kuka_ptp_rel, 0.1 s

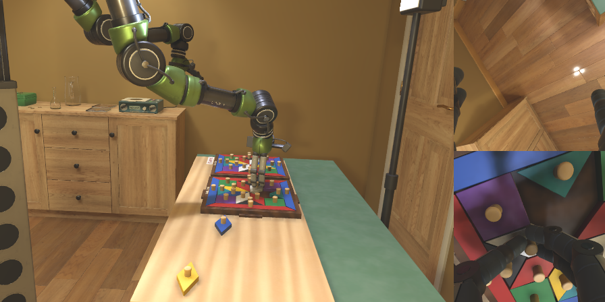R joints 23 9 69 32 -59 116, 512 -360 48, -9 -4 -100, -87 -49 9, 3, tips 0 -11 145, 12 4 145, -12 13 147. L joints 0 37 61 0 -110 0, 727 220 255, 48 0 -88, -88 0 -48, 126, tips 0 75 145, 12 -74 147, -12 -74 147. Torso joints 831. Base. Camera -350 -1049 427, 70 67 -25, 70 -71 4

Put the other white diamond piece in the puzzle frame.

R: PTP_REL {A1 0.00, A2 -0.24, A3 1.00, A4 -0.23, A5 -0.64, A6 0.46}
R: GRIP(8.8)
R: SET_thumb({thumb_x 0.0, thumb_y -2.2, thumb_z 0.1})
R: SET_index({index_x 0.0, index_y 1.0, index_z 0.0})
R: SET_middle({middle_x 0.0, middle_y 1.5, middle_z 0.3})
